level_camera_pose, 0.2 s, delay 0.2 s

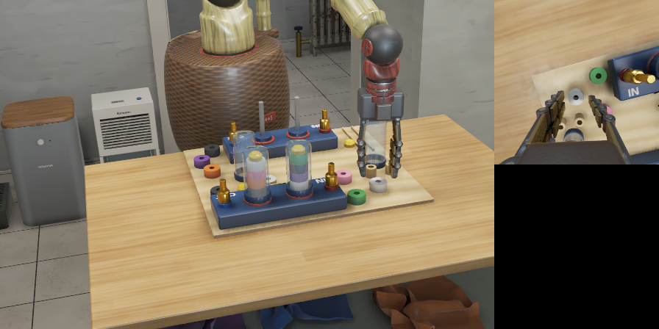R 251 702 1408, -1 100 -1, -100 -1 0, 52. Base. Camera 769, -2 44 90, 100 6 0
R563676602499600499400499500052 B500500500

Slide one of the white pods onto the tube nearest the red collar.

R563682602
